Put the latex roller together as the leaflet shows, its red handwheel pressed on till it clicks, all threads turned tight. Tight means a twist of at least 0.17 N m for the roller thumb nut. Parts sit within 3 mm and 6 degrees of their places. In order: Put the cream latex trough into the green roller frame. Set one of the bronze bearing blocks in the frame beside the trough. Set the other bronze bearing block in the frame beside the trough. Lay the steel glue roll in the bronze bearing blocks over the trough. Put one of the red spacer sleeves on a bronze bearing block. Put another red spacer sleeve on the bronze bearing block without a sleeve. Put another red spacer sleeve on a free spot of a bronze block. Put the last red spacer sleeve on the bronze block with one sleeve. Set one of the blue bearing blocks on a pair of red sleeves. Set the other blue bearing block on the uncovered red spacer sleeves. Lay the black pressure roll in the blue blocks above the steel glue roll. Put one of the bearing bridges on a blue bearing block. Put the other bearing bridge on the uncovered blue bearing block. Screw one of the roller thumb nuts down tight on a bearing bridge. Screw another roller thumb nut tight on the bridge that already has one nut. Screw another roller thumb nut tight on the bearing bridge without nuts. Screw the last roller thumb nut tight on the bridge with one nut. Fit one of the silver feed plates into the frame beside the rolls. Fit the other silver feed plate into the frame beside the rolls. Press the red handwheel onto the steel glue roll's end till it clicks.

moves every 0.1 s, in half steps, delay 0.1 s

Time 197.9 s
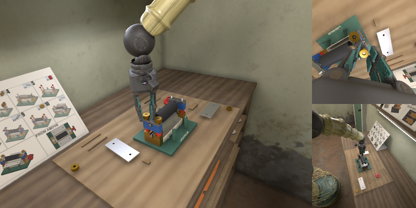C529 R489574383500600500402500482027e580438392

hold
R500500498500500500500
hold
R500498500500510500500
R500498500500550500500e489486471
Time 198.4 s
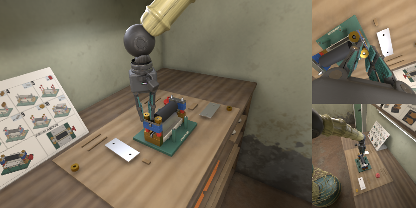C529 R489574382500600500401500485020e580438391

R500498500500580500500
R500498500500560500500
hold
hold
R502498500502504500510
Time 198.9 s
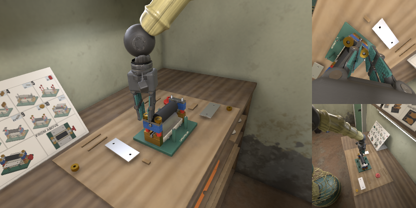C529 R489574382500600499403500522021e578435385

hold
hold
R500500500
hold
hold
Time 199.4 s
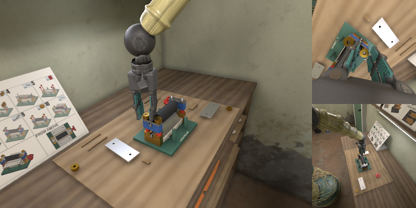C529 R489574383500600500403500524031e578434384

hold
hold
R500480500
R504458502500496500500e526484509
R526446511500478500500
